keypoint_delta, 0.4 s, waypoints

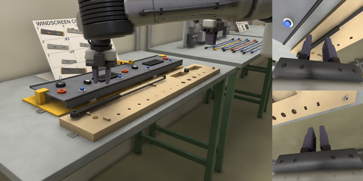R 351 190 1198, 0 100 0, 69 0 73, 13. L -111 263 828, 0 100 0, 100 0 -6, 29. Base. Camera 344, 1 34 94, 100 -2 0

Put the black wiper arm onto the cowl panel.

R500500500 L528506486493501480506501522
